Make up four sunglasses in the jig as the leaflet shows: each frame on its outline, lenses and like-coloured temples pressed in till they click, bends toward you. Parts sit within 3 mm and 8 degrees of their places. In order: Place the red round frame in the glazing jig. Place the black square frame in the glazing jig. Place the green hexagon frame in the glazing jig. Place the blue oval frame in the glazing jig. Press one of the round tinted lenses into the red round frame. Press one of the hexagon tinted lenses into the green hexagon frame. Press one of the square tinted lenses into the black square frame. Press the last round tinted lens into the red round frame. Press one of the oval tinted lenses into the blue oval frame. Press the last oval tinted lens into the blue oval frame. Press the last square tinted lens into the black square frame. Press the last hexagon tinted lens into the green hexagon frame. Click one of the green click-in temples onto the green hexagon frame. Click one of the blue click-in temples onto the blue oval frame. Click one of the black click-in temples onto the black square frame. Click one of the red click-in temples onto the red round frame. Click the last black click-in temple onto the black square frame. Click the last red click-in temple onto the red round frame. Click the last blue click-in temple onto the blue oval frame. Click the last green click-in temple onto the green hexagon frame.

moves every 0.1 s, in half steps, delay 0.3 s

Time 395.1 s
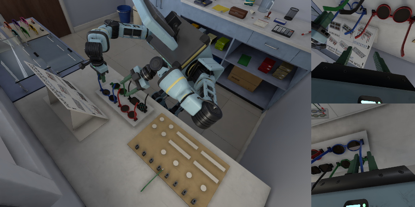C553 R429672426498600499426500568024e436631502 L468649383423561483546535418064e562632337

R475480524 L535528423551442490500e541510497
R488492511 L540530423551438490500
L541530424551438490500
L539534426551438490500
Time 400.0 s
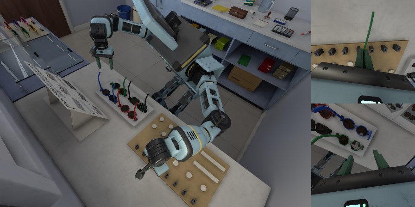C553 R436656433500599484400500498060e434628515 L507680301499600508453493588003e574643334

R544478468482422517500e501504487 L452474597526576517500
R540480466483422518500e503500483 L451472595526574521500e465490509
R538480460482424524500e505500475 L451474595527572523500e462492511
R536484457481426529500e503504476 L452474594527572525500e458490509
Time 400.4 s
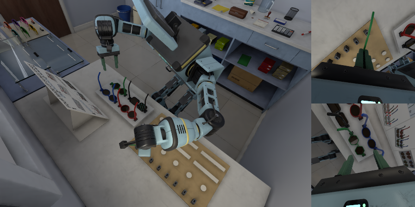C553 R444652427502596473416487448060e434629512 L498675320501597524503476597003e567642335

R532486454481426532500e505506475 L452474594526570531500e463492513
R531488453481426532500e504508473 L451472595527568537500e463498510
R534490451481426532500e505508472 L452472597528566539500
R532490450481428532500 L458474595527562537500
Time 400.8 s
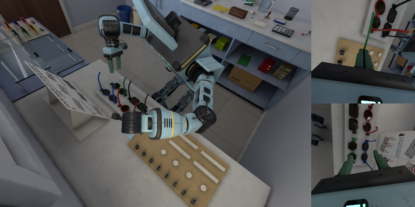C553 R454647417503592460469463412060e435630507 L486668344503590543564465568003e558639337

R532488450479430533500 L470474595522552533500
R532488450480430538500 L482476596517540525500
R533488452478432543500 L499478592510524515500
R533488452478436546500 L511482582504510507500
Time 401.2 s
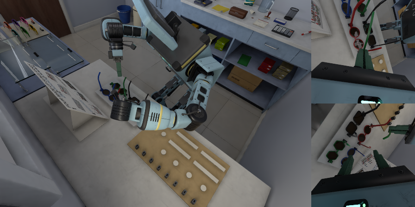C553 R461645406506586450530450419060e436631500 L476662365504581559595479522003e548640339

R533488452476436547500e510498476 L513488559504502502500
R532488450476436547500 L509492535503500501500
R528488455478442543500 L504498514
R527490461481448537500
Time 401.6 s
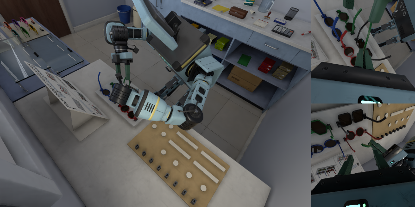C553 R468642395507579439579458455060e438633493 L476658385506577563599488505003e545642341

R520492472485462527500
R512496482492478517500
R504498492496490508500
R502500499
